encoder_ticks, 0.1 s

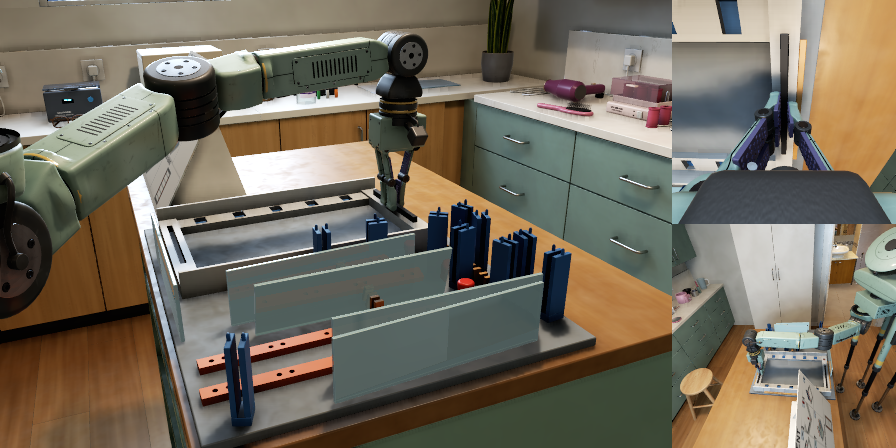R joints -32 104 97 50 75 96 92, 887 80 49, -3 2 -100, 94 -34 -3, 7. Torso joints 618. Base. Camera 149 -623 405, 60 71 -37, 75 -66 -3
1689,3234,3155,2614,2901,3136,3094,7,618,0,0,2048

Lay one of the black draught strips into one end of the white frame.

1688,3233,3155,2616,2901,3134,3093,17,618,0,0,2048
